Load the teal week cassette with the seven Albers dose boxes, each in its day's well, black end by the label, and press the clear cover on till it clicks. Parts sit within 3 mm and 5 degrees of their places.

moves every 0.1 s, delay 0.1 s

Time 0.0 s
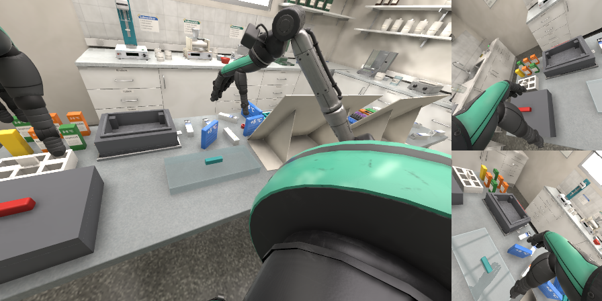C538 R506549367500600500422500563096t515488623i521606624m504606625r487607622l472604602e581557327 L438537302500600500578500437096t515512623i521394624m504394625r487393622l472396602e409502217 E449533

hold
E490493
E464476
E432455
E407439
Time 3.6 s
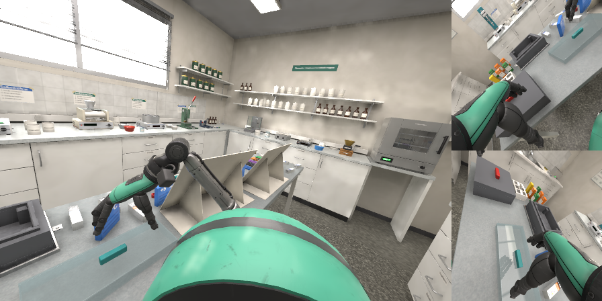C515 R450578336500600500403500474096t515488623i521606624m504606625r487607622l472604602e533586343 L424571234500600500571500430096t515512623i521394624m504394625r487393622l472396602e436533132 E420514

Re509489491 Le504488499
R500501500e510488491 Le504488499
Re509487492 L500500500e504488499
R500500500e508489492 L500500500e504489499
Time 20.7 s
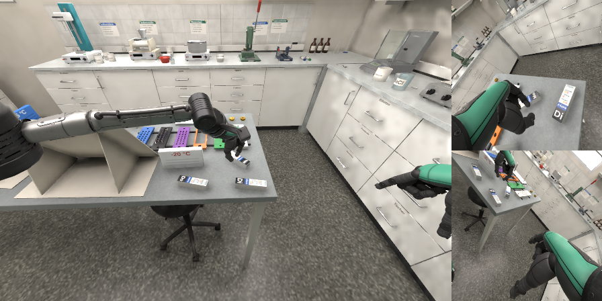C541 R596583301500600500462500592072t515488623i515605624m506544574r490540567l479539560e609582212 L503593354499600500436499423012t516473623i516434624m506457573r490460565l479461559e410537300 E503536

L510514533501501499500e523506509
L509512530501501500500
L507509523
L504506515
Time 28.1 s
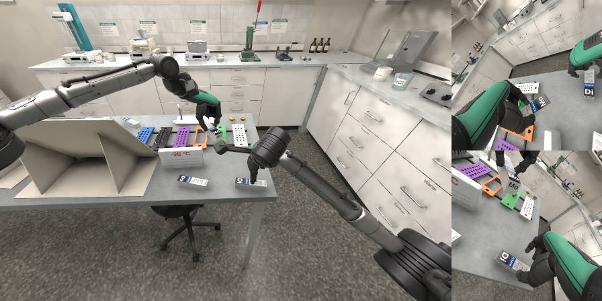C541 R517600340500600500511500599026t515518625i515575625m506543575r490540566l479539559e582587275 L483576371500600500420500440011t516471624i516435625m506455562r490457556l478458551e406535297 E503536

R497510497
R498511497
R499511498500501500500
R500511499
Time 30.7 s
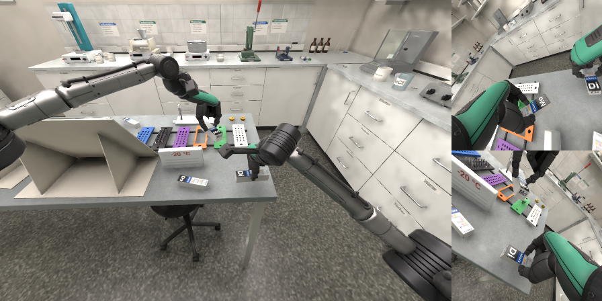C541 R516594339500600501486499599011t515529624i516564625m506544567r490540559l479540554e586585275 L483576371500600500420500440011t516471624i516435625m506455562r490457556l478458551e406535297 E503536

R500465500499482501500m500500497r500501498l500501498
R500465499500482500500
R500465499500482500500
R500465500500482501500m500501498r499501499l500501499
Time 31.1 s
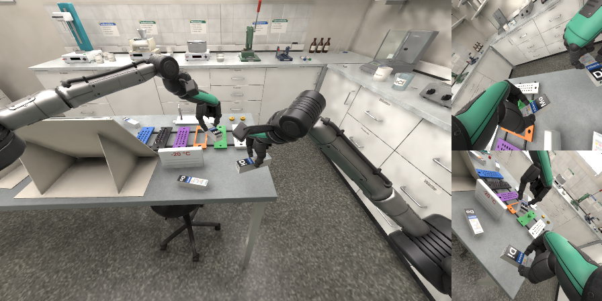C541 R516582339500600501463499593011t515529624i516564625m506544564r491541557l479540552e588580279 L483576371500600500420500440011t516471624i516435625m506455562r490457556l478458551e406535297 E503536

R500466500499483501500
R500470500499485500500
R500476500500488500500t502514496r500502499l500501500
R500485500500492501500
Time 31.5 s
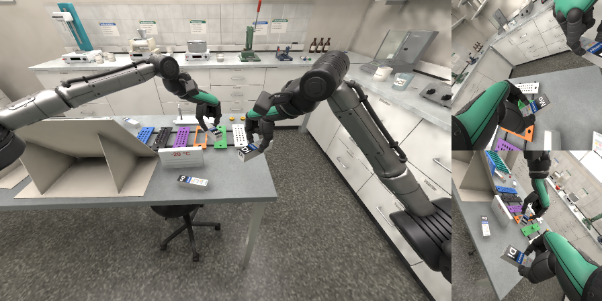C541 R516568339500600501441500581011t515529624i516564625m506545562r490542556l478542551e587572284 L483576371500600500420500440011t516471624i516435625m506455562r490457556l478458551e406535297 E503536

R500493500
hold
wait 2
B500499501
B501496504
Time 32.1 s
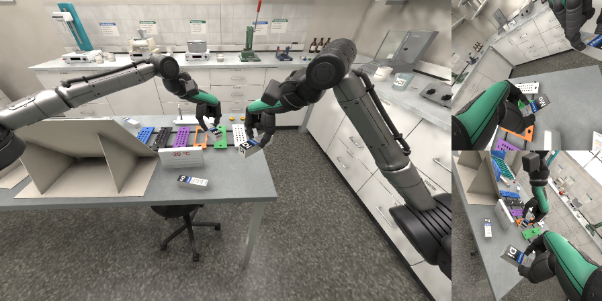C541 R516566339499600500439499579011t516529624i516565625m506545562r490543556l478542551e587572285 L483576371500600500420500440011t516471624i516435625m506455562r490457556l478458551e406535297 E503536

B502491508
B503487512
B503482516
B505478521
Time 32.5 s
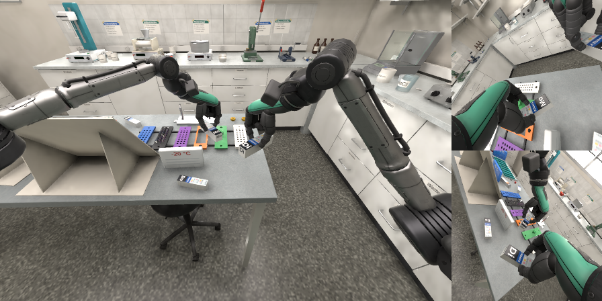C541 R516566339499600500439499579011t516529624i516565625m506545562r490543556l478542551e587572285 L483576371500600500420500440011t516471624i516435625m506455562r490457556l478458551e406535297 E503536

B506473525
B507469529
R501500500 B508465533
B509461537
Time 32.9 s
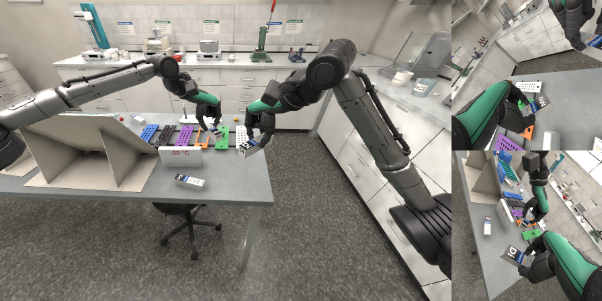C541 R516566339499600500439499579011t516529624i516565625m506545562r490543556l478542551e588572286 L483576371500600500420500440011t516471624i516435625m506455562r490457556l478458551e407535297 E503536

B510456541
B511453545
B512449548
B513446550
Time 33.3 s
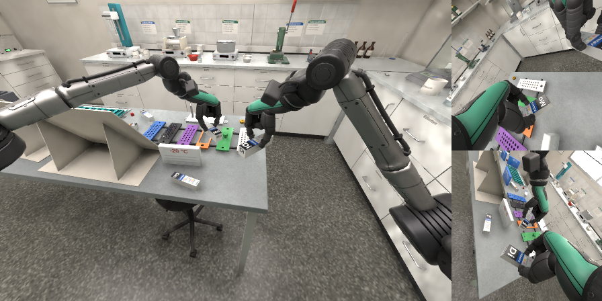C541 R516566339499600501439499579011t516529624i516565625m506545562r490543556l478542551e587572285 L483576371500600500420500440011t516471624i516435625m506455562r490457556l478458551e406535298 E503536

B514443554
B515440557
B515437559
B516435561
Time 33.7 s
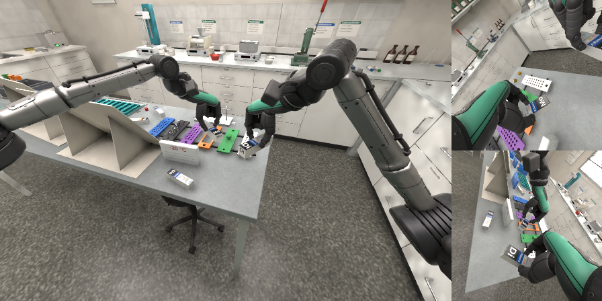C541 R516566339499600500439499579011t516529624i516565625m506545562r490543556l478542551e589572287 L483576371500600500420500440011t516471624i516435625m506455562r490457556l478458551e408535296 E503536

B517433564
B518430566
B518429567
B519428568
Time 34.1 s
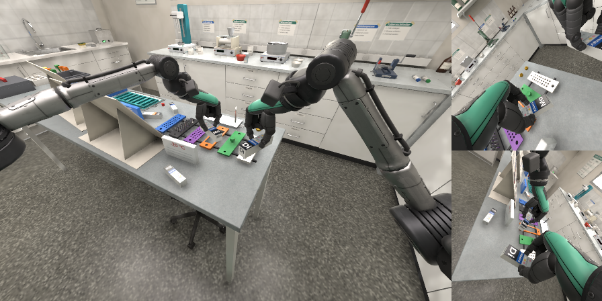C541 R516566339499600501439499579011t516529624i516565625m506545562r490543556l478542551e587572285 L483576371500600500420500440011t516471624i516435625m506455562r490457556l478458551e406535298 E503536

B519426570
B519425571
B519425571
B520425571
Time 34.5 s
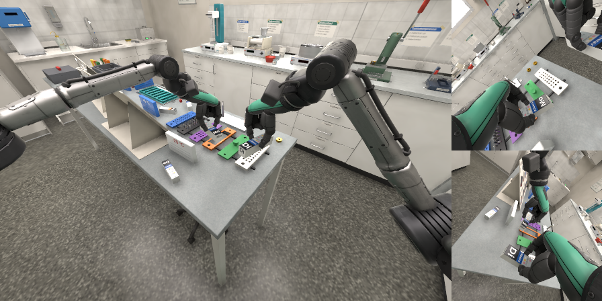C541 R516566339499600501439499579011t516529624i516565625m506545562r490543556l478542551e589572288 L483576371500600500420500440011t516471624i516435625m506455562r490457556l478458551e408535296 E503536

B520424571
B520424571
B520425571
B519426570
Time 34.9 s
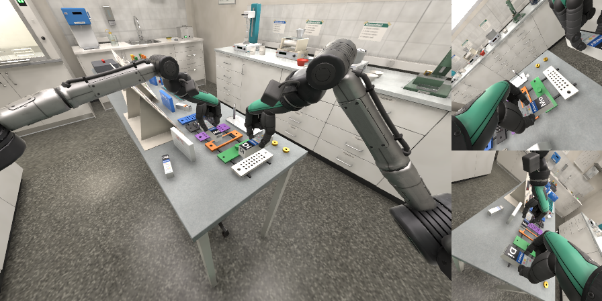C541 R516566339499600500439499579011t516529624i516565625m506545562r490543556l478542551e589572288 L483576371500600500420500440011t516471624i516435625m506455562r490457556l478458551e408535296 E503536

B519427569
B518429568
B518430567
B517432565
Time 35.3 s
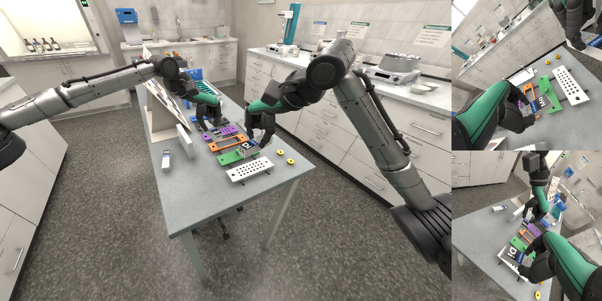C541 R516566339499600501439499579011t516529624i516565625m506545562r490543556l478542551e587572285 L483576371500600500420500440011t516471624i516435625m506455562r490457556l478458551e405535298 E503536

B517434562
B516436560
B515438558
B514442555
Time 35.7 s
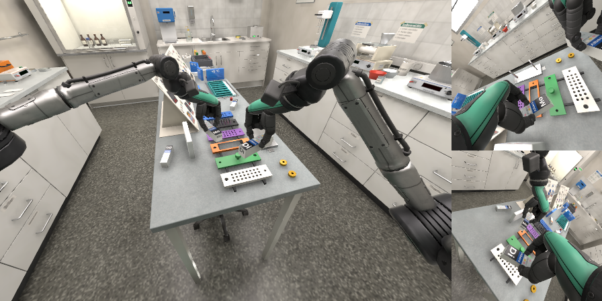C541 R516566339499600500439499579011t516529624i516565625m506545562r490543556l478542551e589572287 L483576371500600500420500440011t516471624i516435625m506455562r490457556l478458551e407535296 E503536

B514445552
B513448549
B511451546
B510455542
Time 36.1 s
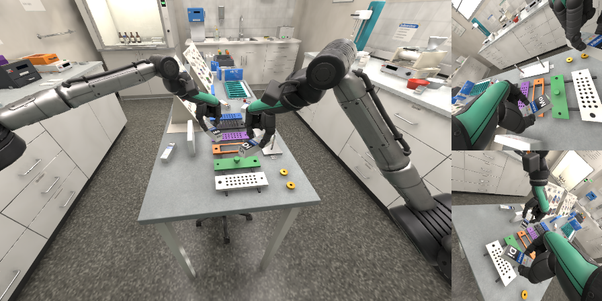C541 R516566339499600500439499579011t516529624i516565625m506545562r490543556l478542551e587572285 L483576371500600500420500440011t516471624i516435625m506455562r490457556l478458551e406535297 E503536

B509459538
B508463534
B507467531
B507471527
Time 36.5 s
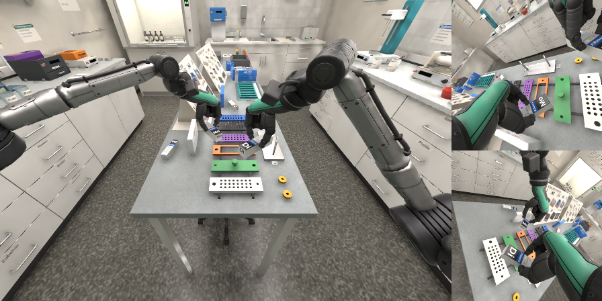C541 R516566339499600500439499579011t516529624i516565625m506545562r490543556l478542551e587572285 L483576371500600500420500440011t516471624i516435625m506455562r490457556l478458551e405535297 E503536

B506476523
B504480519
B503485514
B502490510
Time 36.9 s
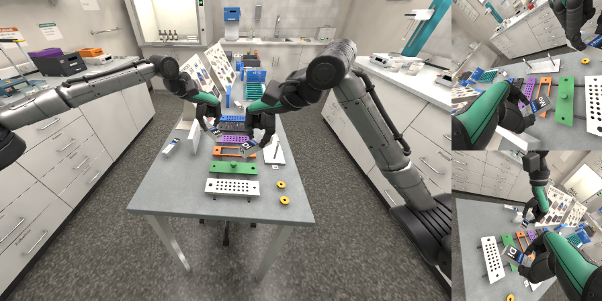C541 R516566339499600500439499579011t516529624i516565625m506545562r490543556l478542551e587572285 L483576371500600500420500440011t516471624i516435625m506455562r490457556l478458551e406535297 E503536

B501494505
hold
hold
hold
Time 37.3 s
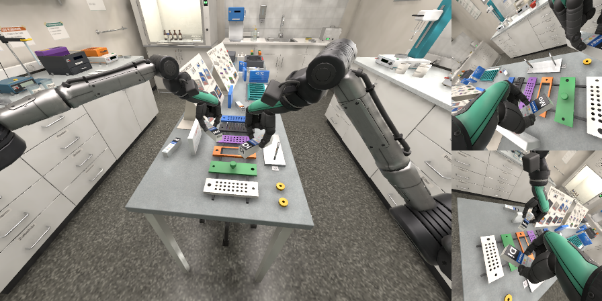C541 R516566339499600500439499579011t516529624i516565625m506545562r490543556l478542551e587572285 L483576371500600500420500440011t516471624i516435625m506455562r490457556l478458551e406535297 E503536

hold
B500498502
B499494507
B498490513
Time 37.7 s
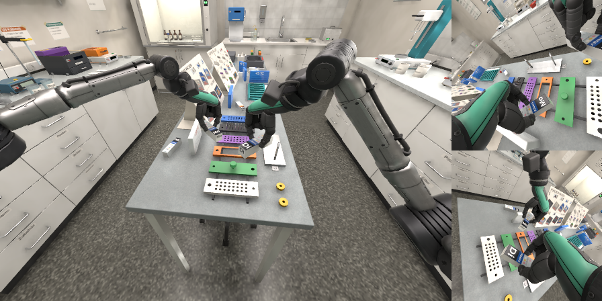C541 R516566339499600500439499579011t516529624i516565625m506545562r490543556l478542551e588572285 L483576371500600500420500440011t516471624i516435625m506455562r490457556l478458551e406535297 E503536

B497485518
B496481523
B496476528
B496472533
